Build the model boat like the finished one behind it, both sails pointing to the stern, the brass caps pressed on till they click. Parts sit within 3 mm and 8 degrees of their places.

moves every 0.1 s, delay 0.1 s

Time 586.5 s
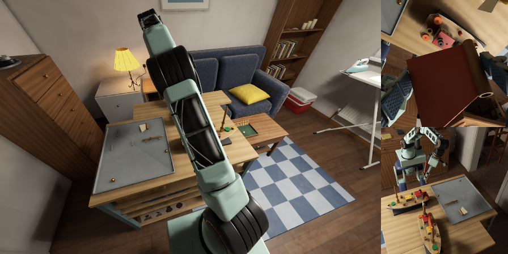C545 R489583393538591485536500593113e490528320 E484545

R556501492496492487500e505484484
R556503492497494490500
R556504492498496492500
R556506491
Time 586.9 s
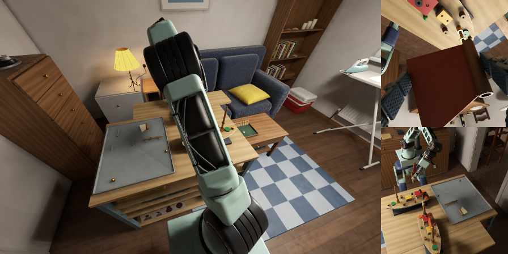C545 R510583390553584485526500596113e493523315 E484545

R554508491
R554511491
R549513492
R535515495
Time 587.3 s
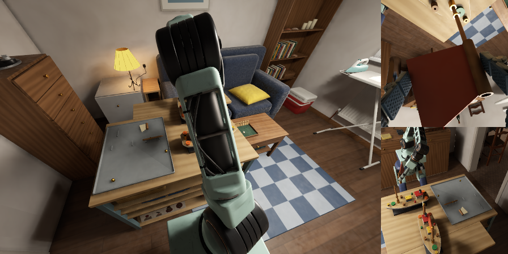C545 R536588386556581485525500597113e502515309 E484545

R521515497
R509510499
hold
hold
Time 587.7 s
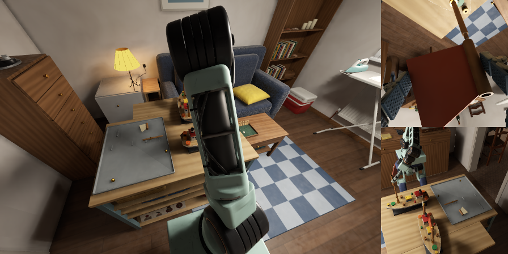C545 R545593384556581485525500597113e504515309 E484545

R499500500
R499500500500499500500
R499502501500499501500
R500503501499500502500
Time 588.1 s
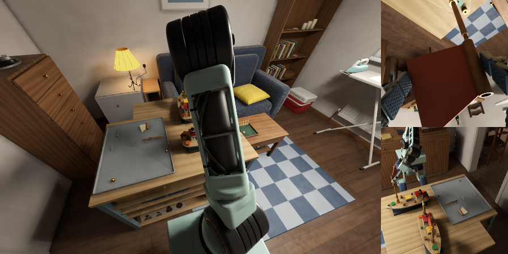C545 R544593385556582486524500597113e504515309 E484545

R500505501
R500507501
R500507500
R500506500
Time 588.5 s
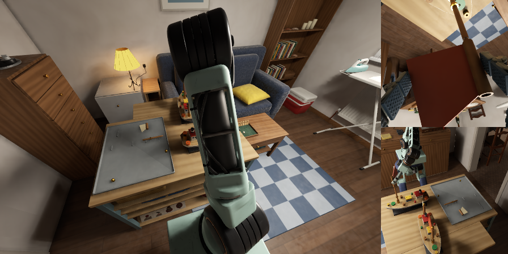C545 R544596385555582485524501597113e504516310 E484545

R500505500
R500504500
R500504500
R500504500
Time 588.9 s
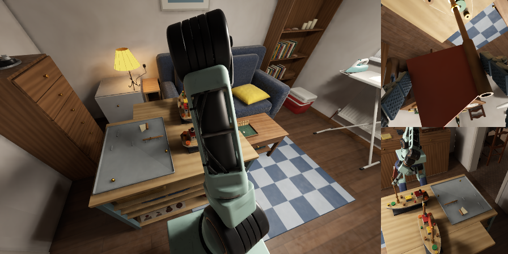C545 R544598385555582485524501597113e503516311 E484545

hold
hold
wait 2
R500505500
R500512500
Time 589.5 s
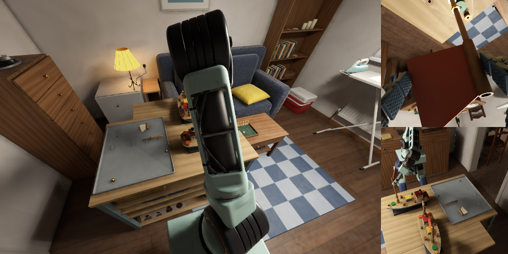C545 R544598385555582485524501597113e503516311 E484545

R500519500
R500522500
R500527500
R500531500
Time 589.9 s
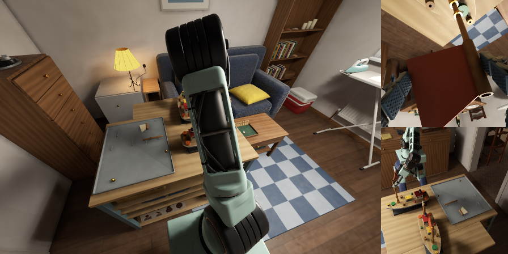C545 R544607385555582485524501597113e502519314 E484545

R500532500e492509509
R500530500
R499524500
R500516500
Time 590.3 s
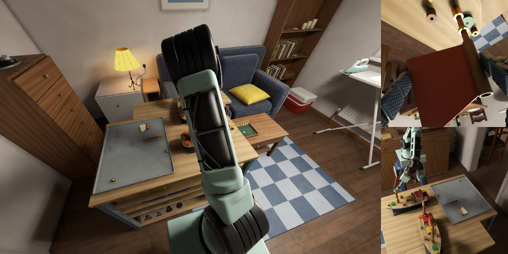C545 R544620385555582485524502597113e499523318 E484545

R500510500
R500507500
R500504500
hold
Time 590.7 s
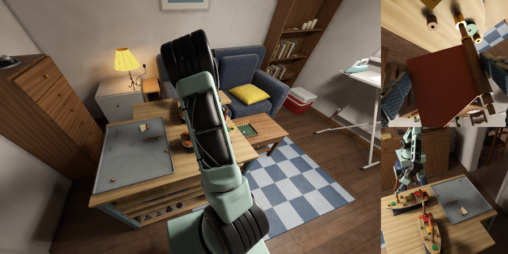C545 R544625385555582485524501597113e499524319 E484545

hold
R500500500500499500516
hold
R500500500500500500500
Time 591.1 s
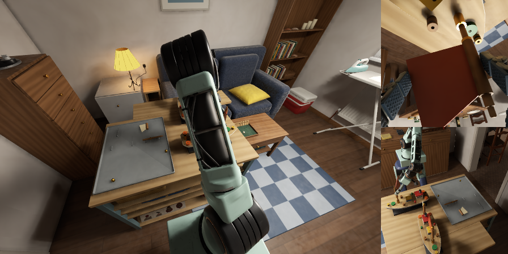C545 R545625385555582485524501597115e499524319 E484545

hold
hold
hold
R495493502
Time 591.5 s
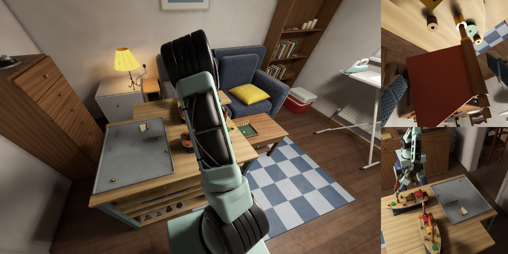C545 R545625385555582485524501597130e499524319 E484545

R488485503
R477481501501499502500
R466483499501499503477
R456490496501498505500
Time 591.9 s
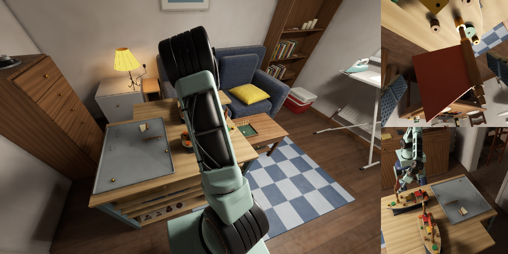C545 R537619385554583487523501597130e498522317 E484545

R451499493501497507460
R450506490501497508460
R449509489502496509460
R449512490502496510466
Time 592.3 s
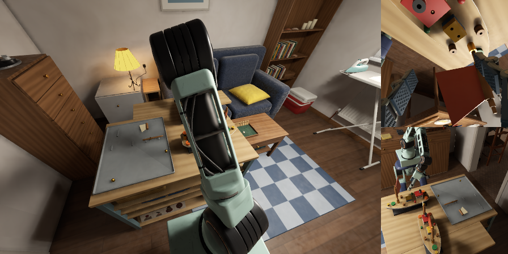C545 R514619381544589491518501598083e496518309 E484545

R451513490502496511461e496495489
R452516490501495512500e496496491
R452518489501495512477e498497493
R452520489501495512500e498499495
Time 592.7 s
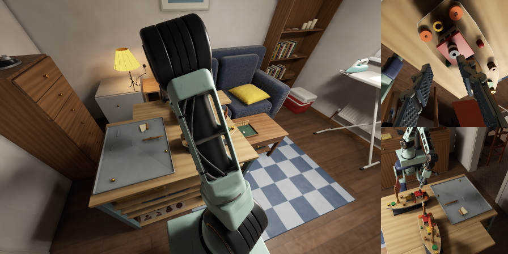C545 R492626377529596496510501599039e494516306 E484545

R454522490501495512500e497500498
R455526490501495512500
R457529491501496512500
R460533491501496511500
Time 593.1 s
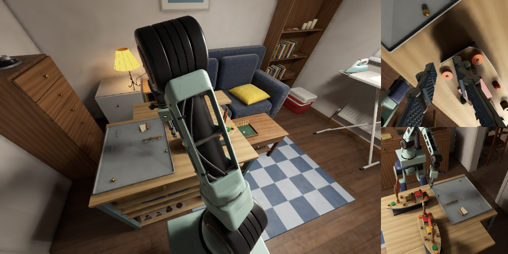C545 R473637372513599499503501600031e492518306 E484545

R465535492501496510500
R472540493500497509500
R480542496500497508500
R489536498500498505500
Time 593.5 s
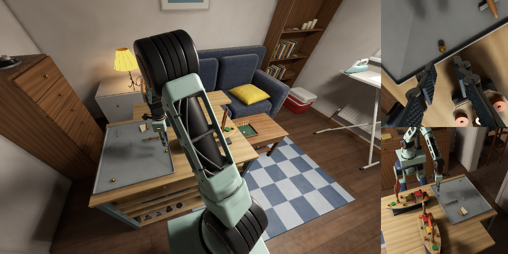C545 R461652369502600499499501600031e489521310 E484545

R496526499500499503500
R499514500
hold
R500500500
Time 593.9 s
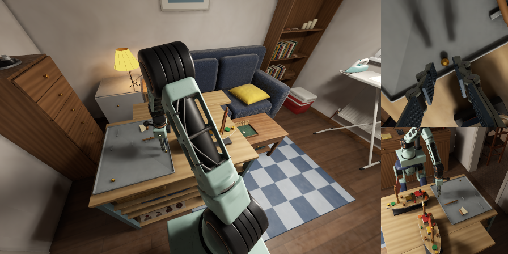C545 R459661369498600499497501600031e488527316 E484545

hold
R500501500
R500506500
R501513500
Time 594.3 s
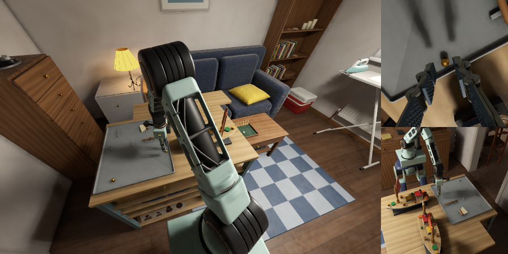C545 R459662369498600499497501600031e488527316 E484545

R501520500501500501500
R500524500
R500517500
R500508500
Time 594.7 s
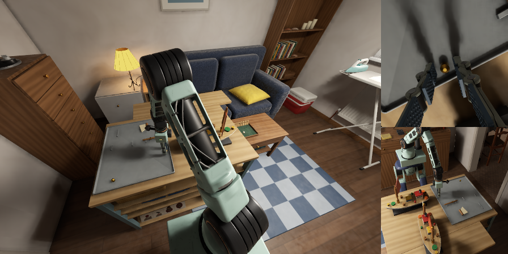C545 R459670369497600500497500600031e486530320 E484545

hold
hold
R500500500500500500469
hold
hold
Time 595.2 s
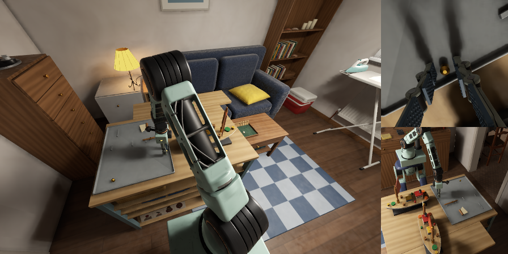C545 R459671369497600500497500600031e486531321 E484545

hold
hold
hold
hold
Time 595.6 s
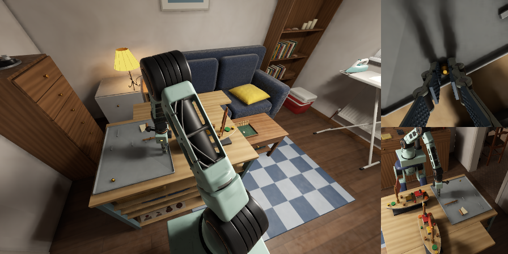C545 R459671369497600500497500600015e486531321 E484545

hold
R500491500
R501479500e502489489
R506465501500502500500
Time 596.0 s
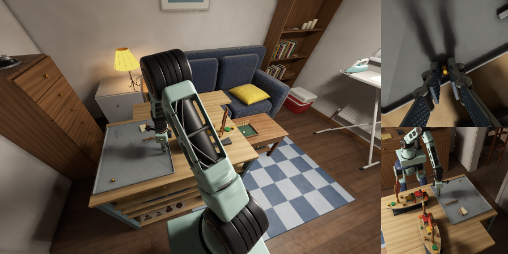C545 R459667369497600500497500600015e487529318 E484545

R511457502500504500500
R519452505500505500500
R525453508499506499500
R530456509499507499500
